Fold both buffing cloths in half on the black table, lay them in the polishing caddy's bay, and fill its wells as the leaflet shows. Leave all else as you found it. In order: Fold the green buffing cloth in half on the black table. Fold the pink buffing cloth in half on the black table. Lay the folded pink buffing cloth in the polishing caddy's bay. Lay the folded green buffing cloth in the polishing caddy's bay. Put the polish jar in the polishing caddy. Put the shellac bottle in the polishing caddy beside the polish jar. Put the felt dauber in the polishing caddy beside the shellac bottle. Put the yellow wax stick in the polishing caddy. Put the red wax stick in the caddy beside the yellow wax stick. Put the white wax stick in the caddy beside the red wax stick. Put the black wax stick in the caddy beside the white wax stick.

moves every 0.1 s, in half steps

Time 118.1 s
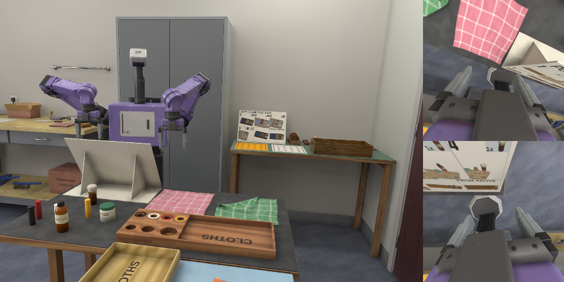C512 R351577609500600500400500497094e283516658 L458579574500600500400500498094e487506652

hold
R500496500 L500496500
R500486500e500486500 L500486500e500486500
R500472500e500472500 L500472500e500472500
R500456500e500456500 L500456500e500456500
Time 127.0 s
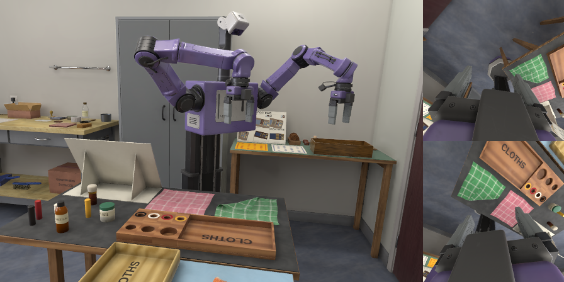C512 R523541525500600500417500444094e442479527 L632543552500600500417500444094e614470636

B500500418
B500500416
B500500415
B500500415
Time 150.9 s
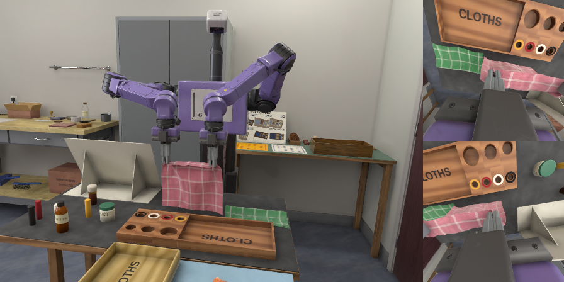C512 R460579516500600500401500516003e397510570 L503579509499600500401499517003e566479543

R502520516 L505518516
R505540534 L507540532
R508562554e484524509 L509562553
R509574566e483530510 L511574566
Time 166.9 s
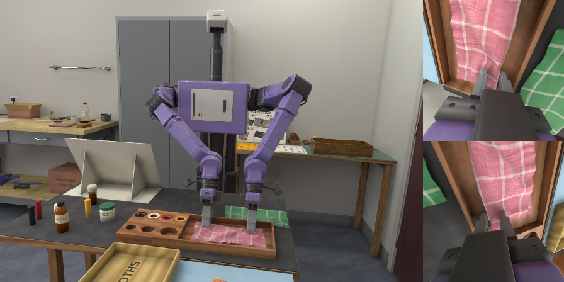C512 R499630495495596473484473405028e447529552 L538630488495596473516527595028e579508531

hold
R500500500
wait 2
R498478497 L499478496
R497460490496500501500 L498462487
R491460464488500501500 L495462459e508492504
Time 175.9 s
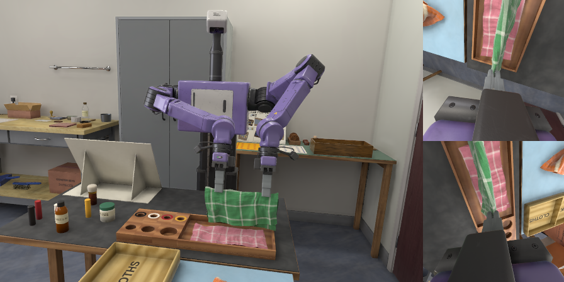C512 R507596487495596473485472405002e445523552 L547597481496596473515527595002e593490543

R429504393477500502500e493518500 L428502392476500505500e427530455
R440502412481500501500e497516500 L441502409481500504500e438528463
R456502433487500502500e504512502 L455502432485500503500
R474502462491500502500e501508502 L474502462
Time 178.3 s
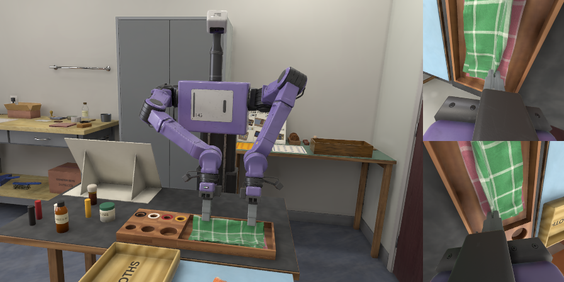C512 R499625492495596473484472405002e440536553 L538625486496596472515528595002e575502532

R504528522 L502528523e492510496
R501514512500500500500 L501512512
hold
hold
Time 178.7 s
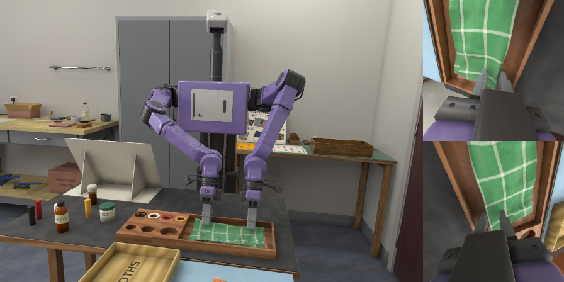C512 R499628495495596473484473405028e440538553 L538628489495596473515528595028e574503531

R500498500
hold
hold
R500476500 L500480500
R496452501500502500500 L500456500502500499500
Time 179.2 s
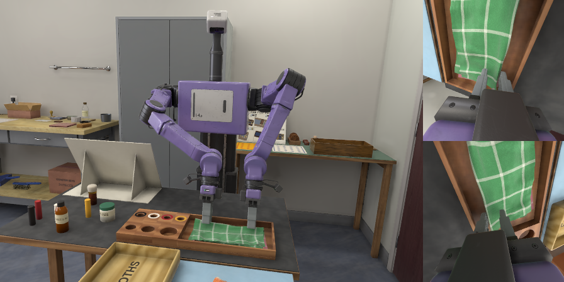C512 R499626495495596473484473405028e440537553 L539627488495596473515528595028e574503532

R476432505502510499500 L502430509504500499500
R454430509503522498500e446456500 L503414520509500498500
R432450513506532495500 L506410545518500497500
R418474513506538495500 L509414566526500495500
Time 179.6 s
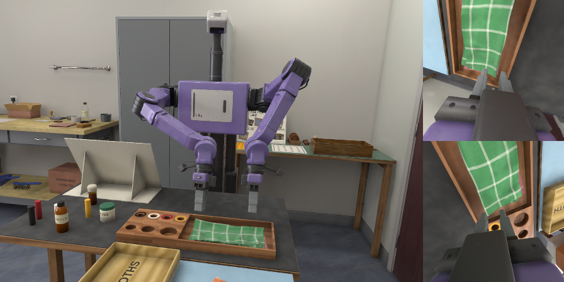C512 R491616496494597476471475408028e432529553 L539612493497598479515521596028e579493536

R411492514505542494500 L511426576534502495500e564466537
R409500515505544494540 L511438576534502495540e555478531
R409500515505544494540 L509452563528500497540e541484525
R410500516507542492540 L507464550520500497540e526488518
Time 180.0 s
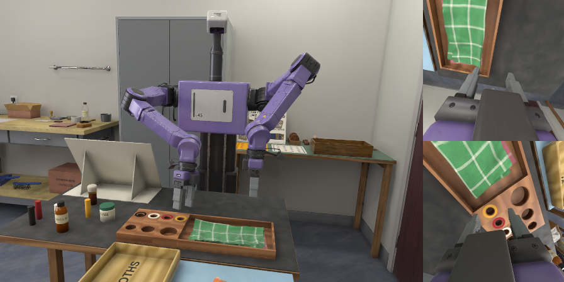C512 R477615499492598480450478416064e421526555 L541602504499600495516505599061e589488542

R410498516505542494516 L504478529513500498533
R409498515504542492500e437490526
R411498514504542492500e437492532
R411500514504542492500e438496533
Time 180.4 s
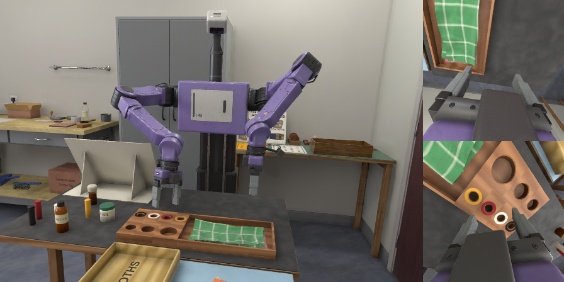C512 R461615501492598484429483431080e409524560 L542600508500600500516500599094e591487544

R411498514502542493500e440494534
R412500515502542493500
R412498515501542492500
R413498514501542492500
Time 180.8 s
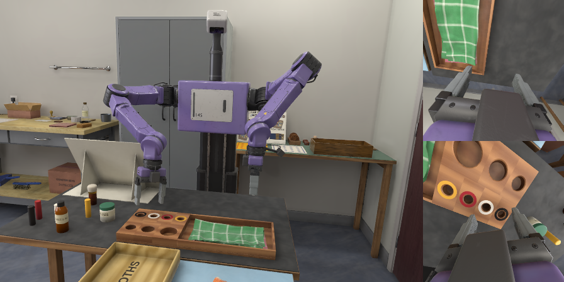C512 R444615504494599487412489454080e399522567 L542600508500600501516500599094e591487544

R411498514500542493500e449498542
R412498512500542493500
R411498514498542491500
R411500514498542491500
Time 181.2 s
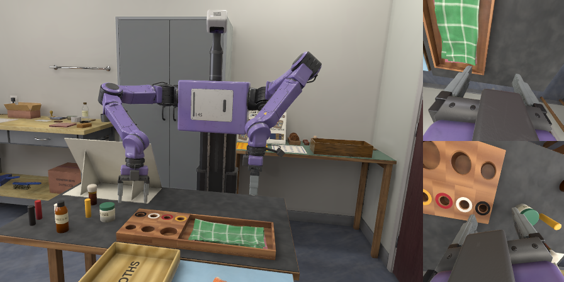C512 R428615506496599488403493478080e391522574 L542600508500600501516499599094e591487543

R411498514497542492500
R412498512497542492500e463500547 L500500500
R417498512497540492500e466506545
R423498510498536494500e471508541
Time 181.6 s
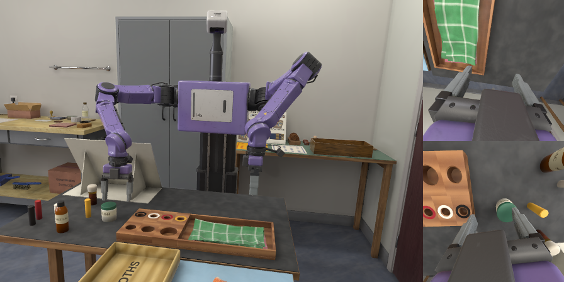C512 R415614509497599488400498501080e384522583 L542600508500600501516500599094e591487544

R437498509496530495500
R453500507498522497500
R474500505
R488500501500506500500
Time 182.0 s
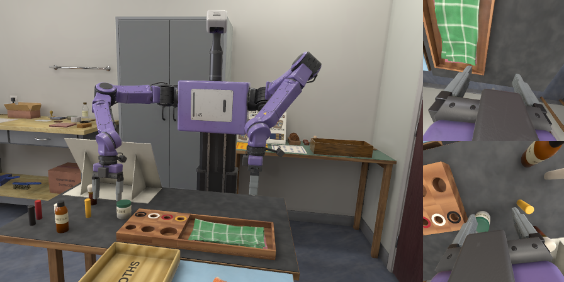C512 R406614510498599486401500516080e381522588 L542600508500600500516500599094e591487543

R497500500
hold
hold
R517500510
R534500520
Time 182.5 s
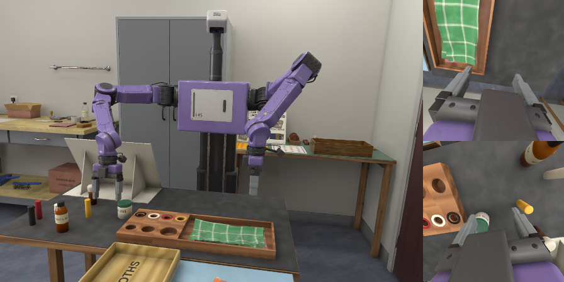C512 R406614510498599487401500516080e381522588 L542600508500600501516500599094e591487543

R553500528
R560498531
R557498527
R547500523
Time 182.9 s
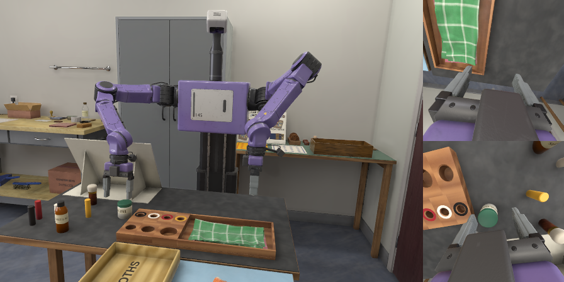C512 R415614515498599486401500516080e381520587 L542600508500600500516500599094e591487543

R528500514
hold
hold
hold
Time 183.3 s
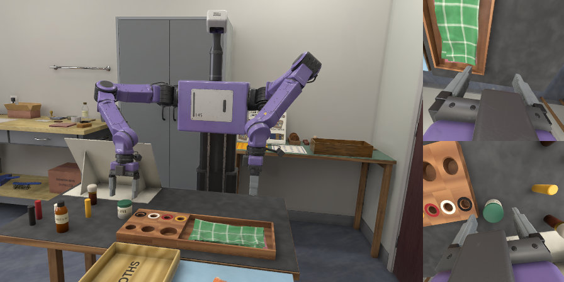C512 R419614517498599487401500516080e381520587 L542600508500600500516500599094e591487543

R502516503
R505532504e504518492
R505546504e504526489
R507546502
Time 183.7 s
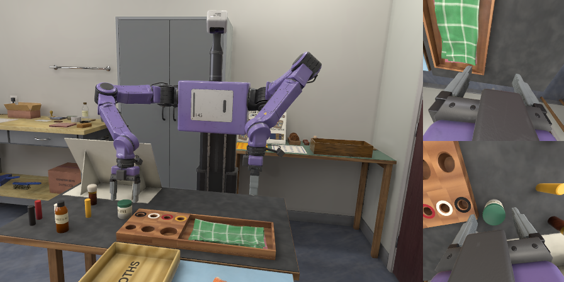C512 R420620517498599487401500516080e382522586 L542600508500600500516500599094e591487544

R504542502
R502534503
R500522500
hold
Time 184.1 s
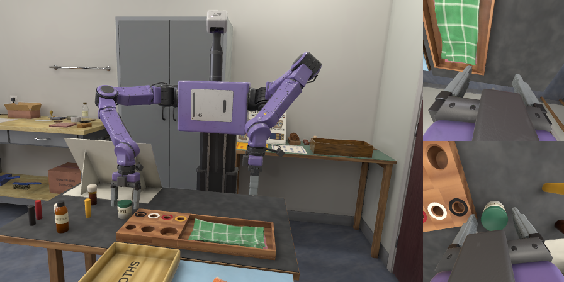C512 R420625517498599487401500516080e383525584 L542600508500600500516500599094e591487544

hold
hold
R500500500498500501460
R500500500498500501460
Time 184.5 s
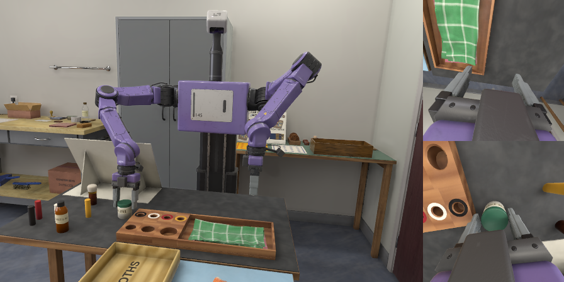C512 R420626517497599486401500516053e383525584 L542600508500600500516500599094e591487544

R500500500500500500460
R501500502500500500490
R500500500500500500490
R501500502500500500490
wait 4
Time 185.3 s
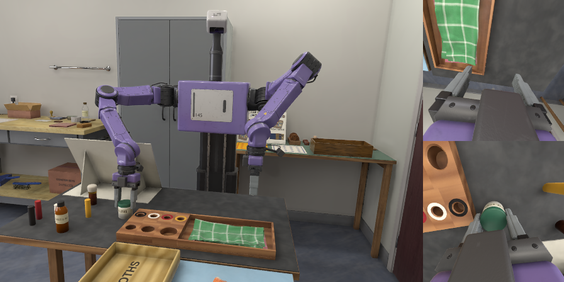C512 R420626517497599486401500516053e383525584 L542600508500600501516500599094e591487544

R500476500
R505452496
R522432479
R546428464e516474478
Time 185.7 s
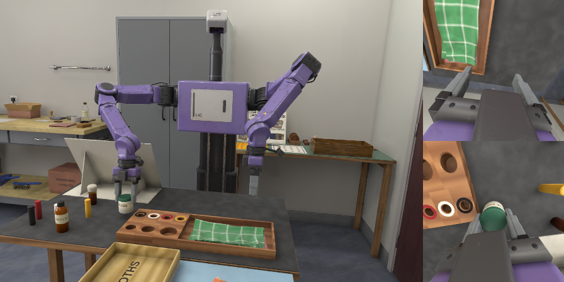C512 R422618516498599486401500517053e383522584 L542600508500600500516500599094e591487544

R570440443
R585456430
R594472421
R595480420e577502426
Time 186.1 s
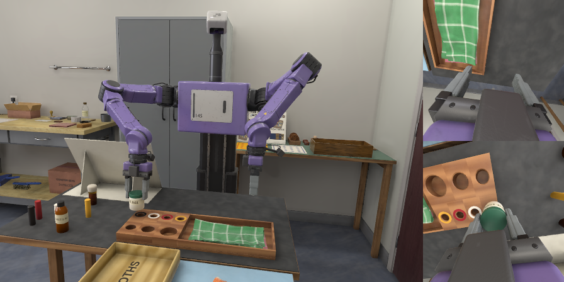C512 R436610503497599487401499516053e392519574 L542600508500600500516500599094e591487544

R596486422e582514430
R596492422
R598500420
R597506419
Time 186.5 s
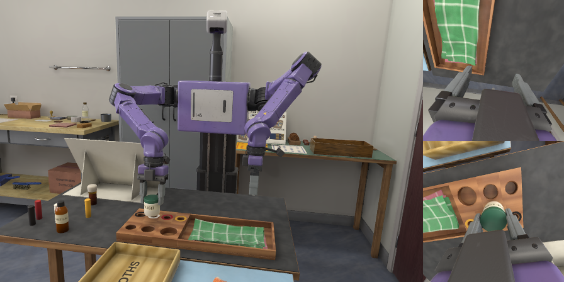C512 R451609491497599487401500517053e408521561 L542600508500600500516500599094e591487544

R592510422e610536454
R582514430e607546463
R560522451
R537530470
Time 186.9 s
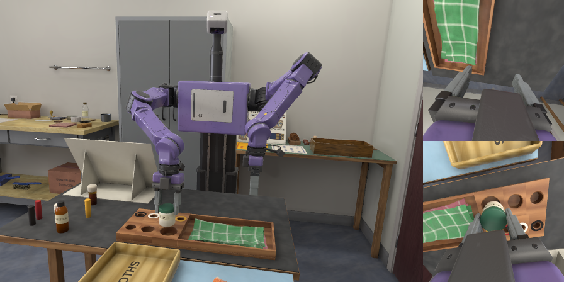C512 R467612478497599487401500516053e427529554 L542600508500600500516500599094e591487544

R515522487
R502514493
R499504498
hold
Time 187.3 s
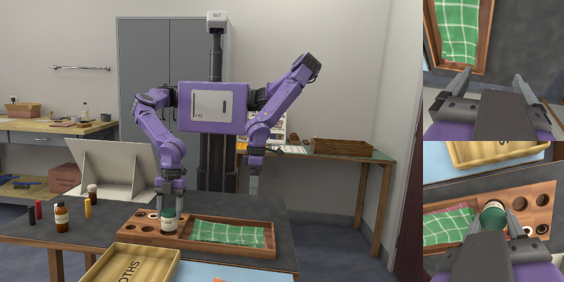C512 R468615477498599486401500516053e431531553 L542600508500600500516500599094e591487544

hold
hold
R498516501
R498534501
R498548501
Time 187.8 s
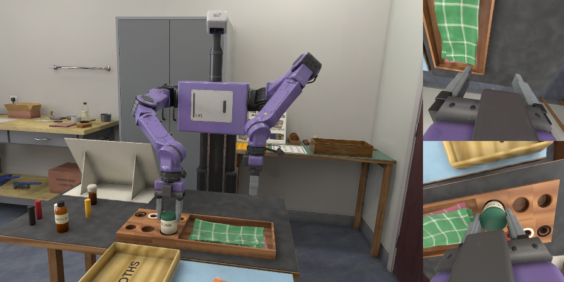C512 R468618477498599486401500516053e431533553 L542600508500600500516500599094e591487544

R500544500
R500530500
hold
hold
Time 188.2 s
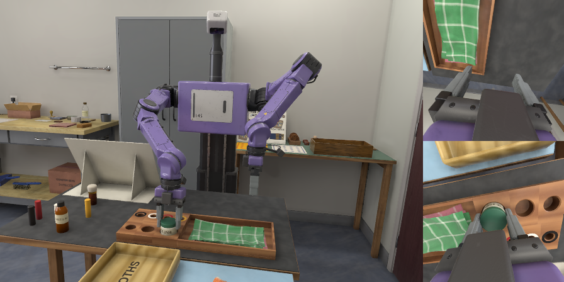C512 R468623477498599486401500516053e434536553 L542600508500600501516500599094e591487544

hold
R500498500500500500510
R500494500
R498474501
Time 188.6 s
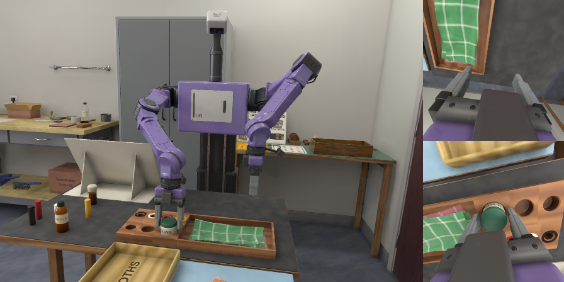C512 R468623477498599486401500516063e434536553 L542600508500600500516500599094e591487544

R491452502
R461438504e444460509
R426438507e422460515
R394454511e409468522
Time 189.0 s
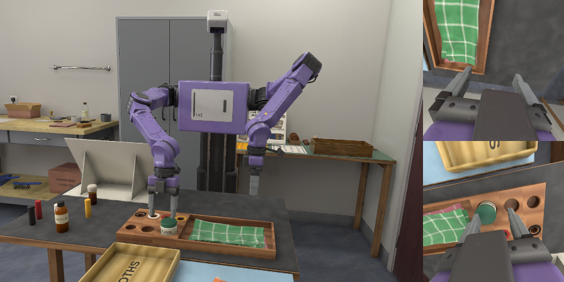C512 R462614477497599486401500516063e426530554 L542600508500600501516500599094e591487544

R378472513e410476529
R371482513e415482533
R369486514500500500485e418486538
R368484513e425490540
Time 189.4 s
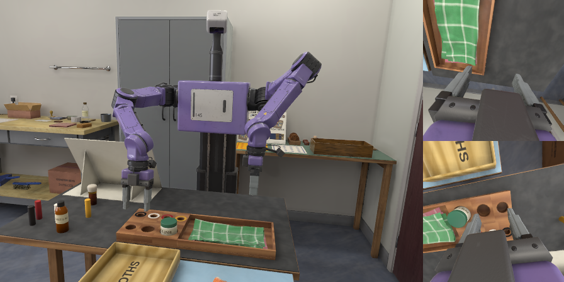C512 R440610480498599486401500516061e410526560 L542600508500600501516499599094e591487544

R367484516e431492541
R366484514e440498539
R367486516
R368486513
